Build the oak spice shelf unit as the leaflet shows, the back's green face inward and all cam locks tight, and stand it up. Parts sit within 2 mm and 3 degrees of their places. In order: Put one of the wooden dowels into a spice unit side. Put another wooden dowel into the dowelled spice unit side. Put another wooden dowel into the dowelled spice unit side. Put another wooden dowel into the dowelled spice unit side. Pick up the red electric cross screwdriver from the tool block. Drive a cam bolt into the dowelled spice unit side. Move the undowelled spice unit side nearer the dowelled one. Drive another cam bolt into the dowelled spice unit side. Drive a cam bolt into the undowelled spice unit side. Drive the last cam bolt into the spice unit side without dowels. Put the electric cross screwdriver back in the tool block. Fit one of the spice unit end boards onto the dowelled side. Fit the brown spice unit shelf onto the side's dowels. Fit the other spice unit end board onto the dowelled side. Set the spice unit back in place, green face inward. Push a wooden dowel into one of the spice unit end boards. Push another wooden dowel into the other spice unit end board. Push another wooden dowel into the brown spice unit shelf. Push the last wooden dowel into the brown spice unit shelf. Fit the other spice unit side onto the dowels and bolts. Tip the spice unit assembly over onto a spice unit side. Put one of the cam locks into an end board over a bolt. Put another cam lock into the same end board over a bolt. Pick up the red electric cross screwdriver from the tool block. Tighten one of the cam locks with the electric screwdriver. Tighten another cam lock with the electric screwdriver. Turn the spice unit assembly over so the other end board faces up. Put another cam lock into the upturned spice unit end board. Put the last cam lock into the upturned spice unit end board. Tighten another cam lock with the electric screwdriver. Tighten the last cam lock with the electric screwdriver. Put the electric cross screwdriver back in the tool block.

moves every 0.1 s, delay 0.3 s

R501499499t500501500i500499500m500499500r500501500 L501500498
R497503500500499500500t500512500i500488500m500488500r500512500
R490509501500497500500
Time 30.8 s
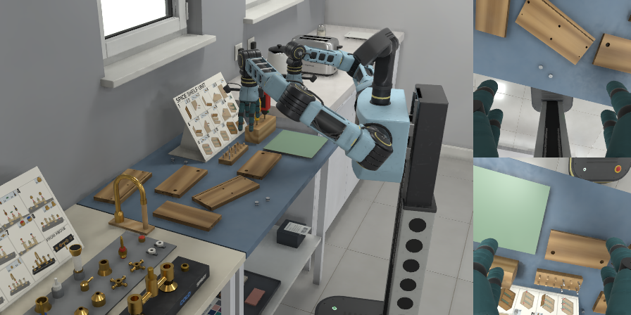C525 R557698796500600500480500402112t519434631i519566631m481566631r481434631e627665817 L510683711500600500520500598112t519566631i519434631m481434631r481566631e544641643

R479520503500493500500t500511500i500489500m500489500r500511500 L501499499
R467530506500489500500t500510499i500490499m500490499r500510499e476493498
R457539508500486501500t500511500i500490500m500490500r500510500e468495497
R450546510500484501500t500511500i500489500m500489500r500511500
R446549510501483501500t500512500i500489500m500489500r500511500
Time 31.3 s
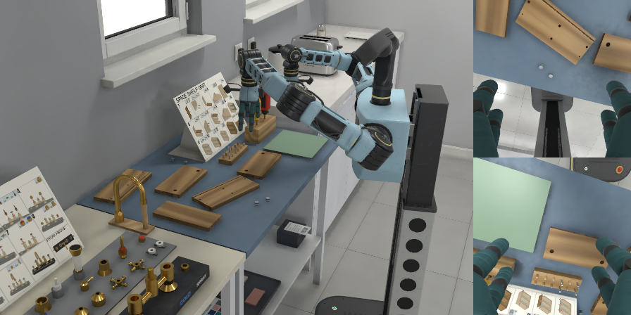C525 R552702797501600500485500401090t519447631i519554632m481554632r481446632e625663817 L511683711500600500520500598112t519566631i519434631m481434631r481566631e544641643

R445550511501482502500t500512500i500489500m500489500r500511500
R445550510501482502500t500512500i500489500m500489500r500511500
R445551511500482502500t500512500i500489500m500489500r500511500
R446549510501483502500t500512500i500488500m500488500r500512500
R449546510501484503500t500512500i500488500m500488500r500512500
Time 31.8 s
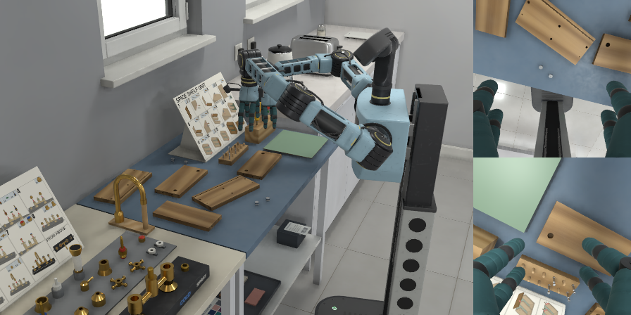C525 R530722802502600499509499400057t519465631i519538631m481538631r481462631e607660814 L510683711500600500520500598112t519566631i519434631m481434631r481566631e544641644

R458538507501486503500t500506500i500487500m500487500r500513500
R469528505501490502500t500506500i500492500m500492500r500508500
R480517502501494502500i500494500m500494500r500506500
R491508501501497502500t500505499i500494498m500494498r500506498
Rt500511496i500484494m500484494r500516494
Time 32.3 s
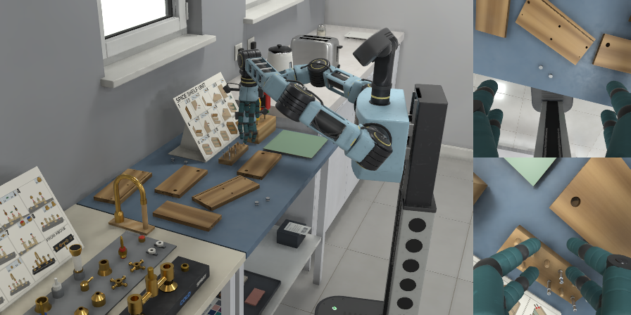C525 R509742806502600499532499405025t519480631i519522632m481522632r481478632e585667804 L510683711500600500520500598112t519566631i519434631m481434631r481566631e544641643

Rt500501500i500498500m500498500r500502500
Rt500497501
hold
hold
hold
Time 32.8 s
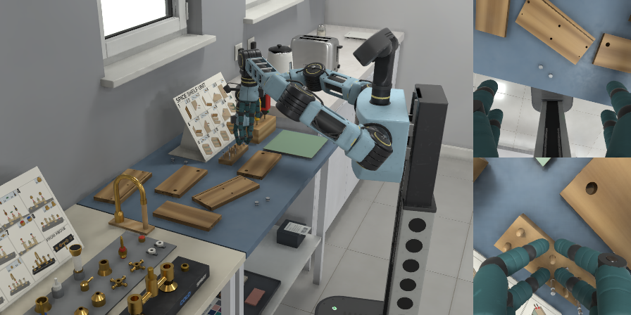C525 R505745807500600500536500407007t519488630i519511629m481511629r481489629e580671800 L511683711500600500520500598112t519566631i519434631m481434631r481566631e544641643

R501498498
hold
R502498498
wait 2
R501498499
hold
R501500499
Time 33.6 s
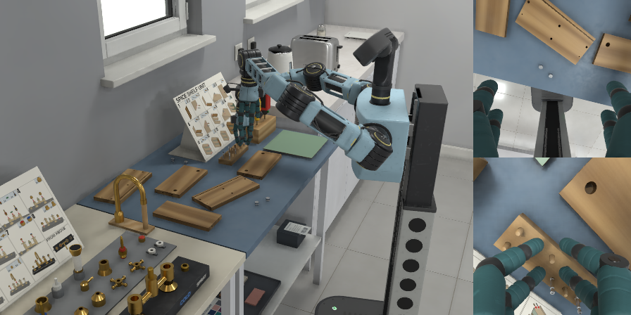C525 R505745806500600500535500407016t519484631i519516631m481516631r481484631e580671801 L510683711500600500520500598112t519566631i519434631m481434631r481566631e544641643

R501505499
R501510499
R501513499
R501514499
R501513499
R501511499
